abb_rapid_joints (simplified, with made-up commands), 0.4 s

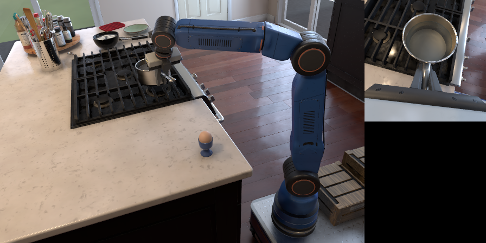R joints 25 0 84 -23 80 58, 766 -421 1020, 7 -45 -89, -99 -13 -1, 16. Camera 954 718 1603, -18 -80 -57, -95 29 -10
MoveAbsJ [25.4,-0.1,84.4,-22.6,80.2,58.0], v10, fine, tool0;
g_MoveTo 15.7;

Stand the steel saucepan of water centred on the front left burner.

MoveAbsJ [26.6,-0.4,87.5,-24.7,76.7,60.4], v80, fine, tool0;
g_MoveTo 1.4;
